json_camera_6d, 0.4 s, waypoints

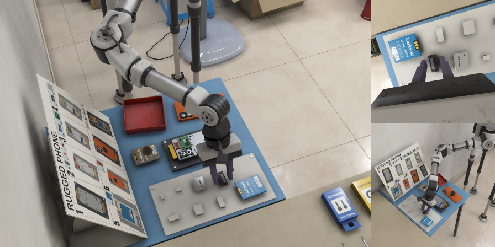R 102 149 1249, 14 82 56, -94 28 -17, 32. Camera 1126, -2 -59 -81
{"arm": {"position": [0.102, 0.149, 1.249], "rotation": [0.296, 0.501, -0.813, -0.945, 0.281, -0.171], "gripper": 0.032}}

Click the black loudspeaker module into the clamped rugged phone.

{"arm": {"position": [0.102, 0.146, 1.245], "rotation": [0.296, 0.501, -0.813, -0.945, 0.281, -0.171], "gripper": 0.013}}
